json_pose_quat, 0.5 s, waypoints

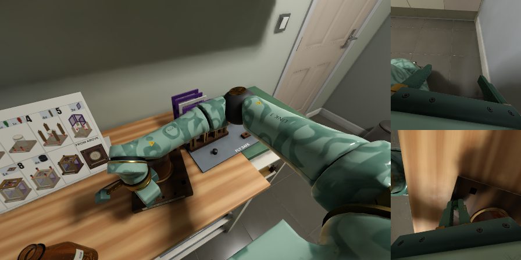R 379 10 869, -1 0 -100, 93 36 -1, 13. L -97 336 468, -71 -1 -71, 12 98 -13, 110. Base. Head -27 44. Camera 149 -37 1351, 64 -32 -70, -45 -89 0
{"right": {"position": [0.379, 0.010, 0.869], "rotation": [0.004, -0.567, -0.824, 0.003], "gripper": 0.013}, "left": {"position": [-0.097, 0.336, 0.468], "rotation": [0.382, -0.080, -0.920, 0.037], "gripper": 0.110}, "base": [0.000, 0.000, 0.000], "head": [-0.465, 0.773]}

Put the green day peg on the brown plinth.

{"right": {"position": [0.379, 0.010, 0.855], "rotation": [0.004, -0.567, -0.824, 0.004], "gripper": 0.000}, "left": {"rotation": [0.386, -0.079, -0.918, 0.035]}}
